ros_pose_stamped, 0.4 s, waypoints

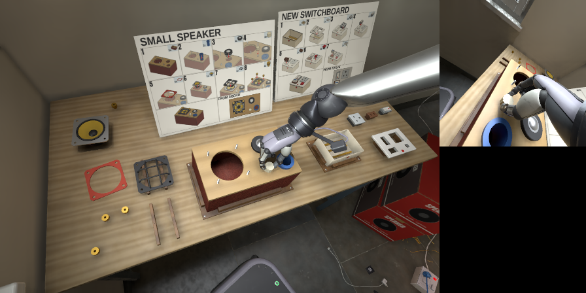R 403 -140 136, -22 12 -97, 46 89 1, 8, tips 13 25 104, 14 55 105, 5 38 53, -9 36 47. Base. Camera 308 150 630, 36 -38 -85, -60 -79 9
pose: {position: {x: 0.4031, y: -0.1402, z: 0.1355}, orientation: {x: -0.234, y: -0.964, z: -0.034, w: 0.120}}
gripper: {position: 0.0084}
thumb: {thumb_x: 0.0130, thumb_y: 0.0252, thumb_z: 0.1042}
index: {index_x: 0.0138, index_y: 0.0547, index_z: 0.1050}
middle: {middle_x: 0.0054, middle_y: 0.0376, middle_z: 0.0529}
ring: {ring_x: -0.0087, ring_y: 0.0359, ring_z: 0.0472}
base: {forward: 0.0000, left: 0.0000, turn_left: 0.000}

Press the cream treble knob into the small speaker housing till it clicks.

pose: {position: {x: 0.4033, y: -0.1398, z: 0.1307}, orientation: {x: -0.234, y: -0.964, z: -0.034, w: 0.120}}
gripper: {position: 0.0000}
thumb: {thumb_x: 0.0168, thumb_y: 0.0535, thumb_z: 0.0917}
index: {index_x: 0.0182, index_y: 0.0264, index_z: 0.0916}
middle: {middle_x: 0.0054, middle_y: 0.0371, middle_z: 0.0536}
